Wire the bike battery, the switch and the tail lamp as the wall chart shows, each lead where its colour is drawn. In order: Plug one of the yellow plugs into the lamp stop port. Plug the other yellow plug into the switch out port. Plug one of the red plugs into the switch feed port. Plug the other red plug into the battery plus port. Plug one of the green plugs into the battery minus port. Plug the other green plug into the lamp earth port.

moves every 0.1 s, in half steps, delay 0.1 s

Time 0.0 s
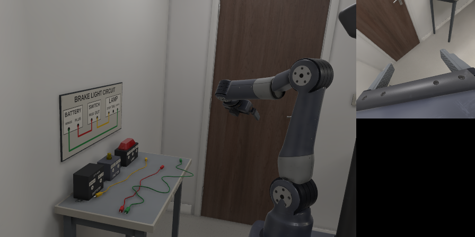C512 R578561570553552567576507435110e597509465

hold
B501497500
B504490500
B508480500
B513470501
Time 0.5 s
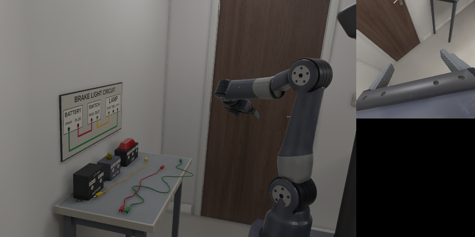C512 R578561574553552568576507435110e596509469

B517461501
B519454501
B522447501
B524443501
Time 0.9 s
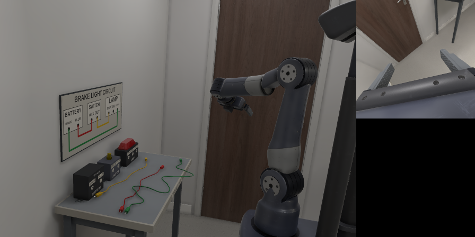C512 R574561595552552568576507436110e593509490

B525440501
B526438501
B526438501
B525440501
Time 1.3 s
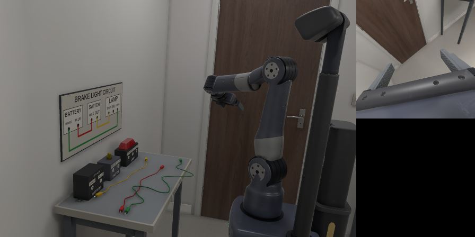C512 R569561623552552568576507436110e589509519

B523444501
B522449501
B519455501
B515463501
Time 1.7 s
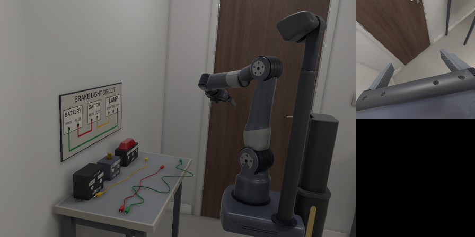C512 R565561650552552568577507436110e585509543

B511472501
B508482501
B504492500
hold
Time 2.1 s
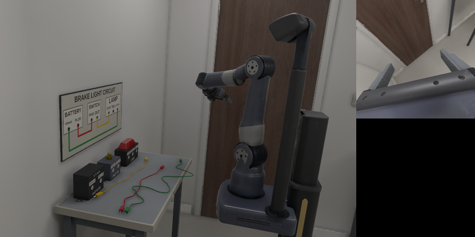C512 R563561657552552568577507436110e583509552

hold
hold
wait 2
R500504500
R500514500e500516500
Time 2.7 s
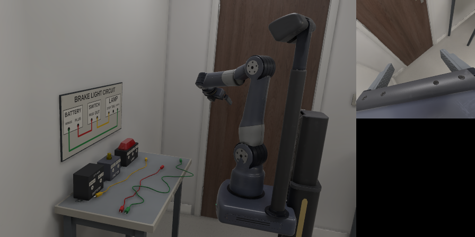C512 R564561656552552568577507436110e583509552

R500528500e500530500
R500540500e500540500
R500548500e498542501
R500552500e498544501
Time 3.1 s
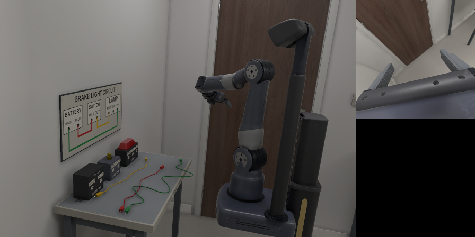C512 R564569656552552568577507436110e583517552

R500546500e498542501
R500544500e500542500
R500542500e500542500
R500540500e500540500
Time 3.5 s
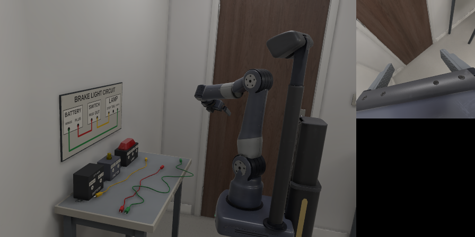C512 R563580656552552568577507436110e583526552

R502538499e502540499
R502538499e502540499
R500540500e500540500
R500538500e500540500
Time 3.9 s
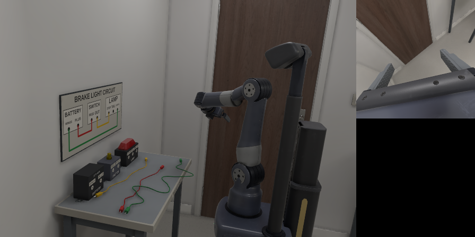C512 R564589656552552568577507436110e583535552

R500540500e500542500
R500540500e500542500
R500542500e500542500
R500540500e500542500
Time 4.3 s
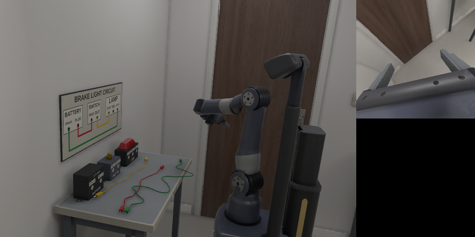C512 R564596656552552568577507436110e583544552

R500532500e502542499
R501518502e503532497
hold
R500500500
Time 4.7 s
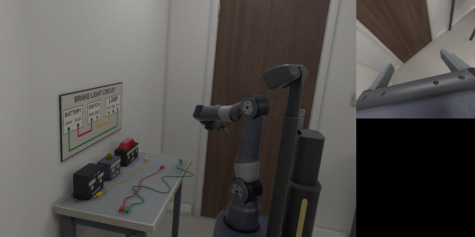C512 R564602656552552568577507436110e583550552

hold
hold
R497502497501502504497
R495502491501506510489
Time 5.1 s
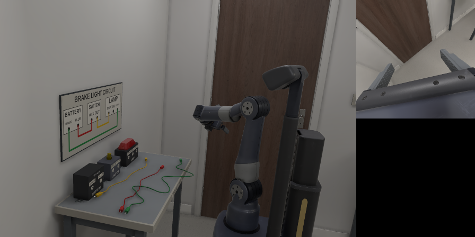C512 R563602656552552568576508436107e583550552

R487502482503514519500
R481502475505518524492
R478502471505520527500
R478504471505522530491
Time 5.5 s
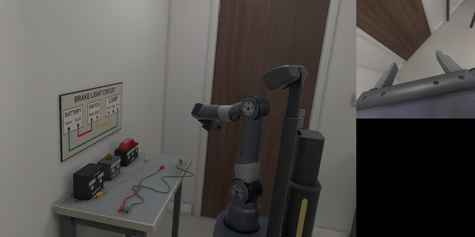C512 R560603651550559563566522428091e584550551

R472504474505522530500
R469504474505522530491
R468504472505522530500
R466504473505522533491
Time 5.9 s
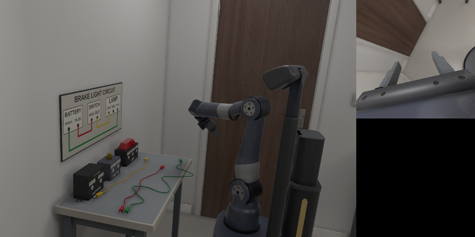C512 R553603645546567558546538420074e584550551

R463504476505522533500
R462504480505522530491
R459506480505522530500
R456506480505522530492
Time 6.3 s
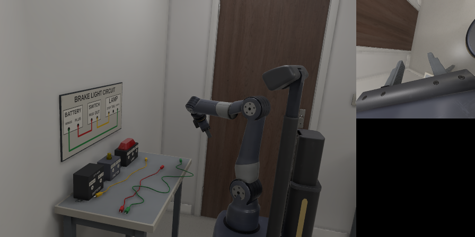C512 R545604640538575554522549416056e584550551

R455506481505522530500
R453506485505520530491
R453506488506520532500
R447508488506522532496
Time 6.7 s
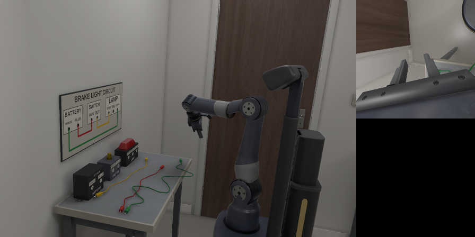C512 R534605637528581551496555416039e582550552

R445510489505522530500
R445512492505520530500
R444512493505520533500
R441514496505520533500
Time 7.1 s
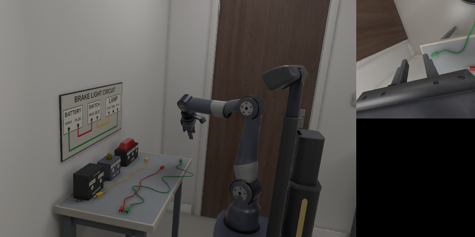C512 R520608634516585551466553422036e579550554

R438516498505522530500
R436516500505522530500
R435518501506520532500
R433522502506522532500
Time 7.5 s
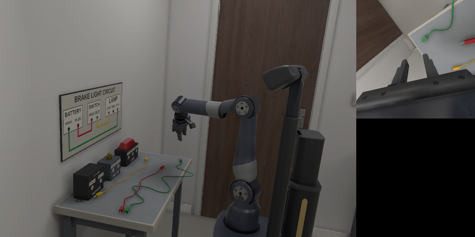C512 R508612634506585552446547430036e575551557

R432524504505522530500
R427528505506520532500
R427530508506520532500
R426534509505522533500
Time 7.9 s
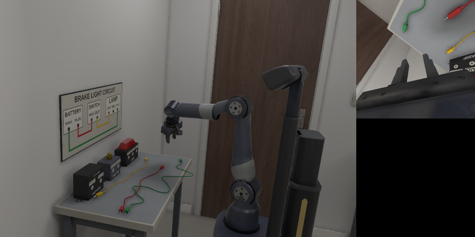C512 R492618635496583556426534442036e567552561

R424538510505522533500
R421542510506520532500
R420546511506520532500
R418550513506520532500
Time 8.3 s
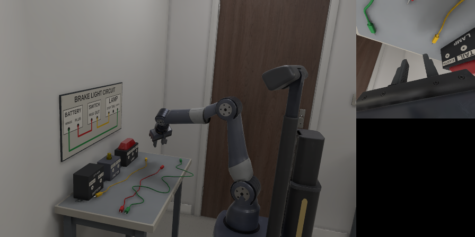C512 R475627638486579560411517457036e556556565

R427548513505518527500
R437542510504516523500
R456532507503512519500
R473520505502506511500
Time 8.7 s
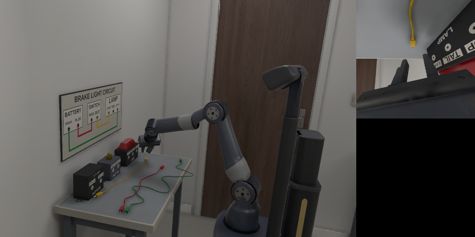C512 R461637640480574565405501469036e544561569

R490508501501502504500
hold
hold
hold
R501498502
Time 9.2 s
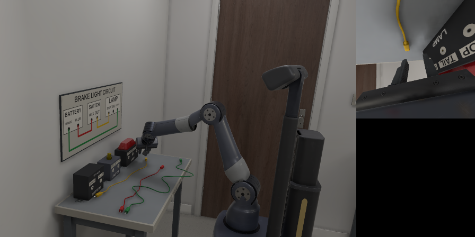C512 R460637640480573565405501470036e543562569

R501500502
R508506503498500501500
R515512505
R517524504
R514534504
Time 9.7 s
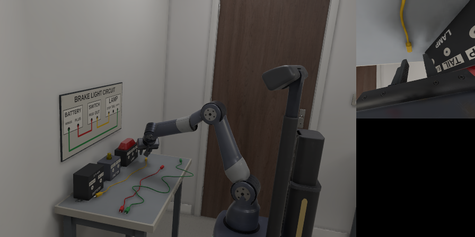C512 R462640641479573565405500470036e544562570

R510536502
R504530502498500501500
R503520500
R502512499
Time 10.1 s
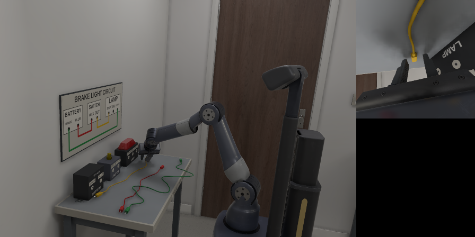C512 R463647641479574564405499470036e542563571

R502504499
hold
R501498502500500500464
hold
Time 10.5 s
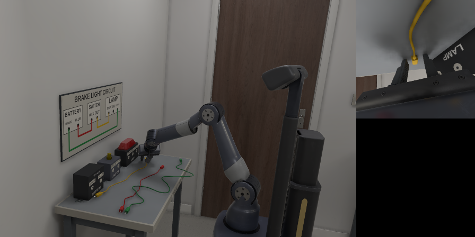C512 R463648641479574564405499470035e542563571

hold
hold
hold
hold
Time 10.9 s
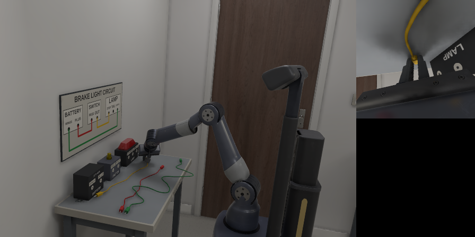C512 R463648641479574564405499470012e542563571

R502496499
R504486499500494500500
R509474498500488500500
R523466496501476502500
R534460494501466502500
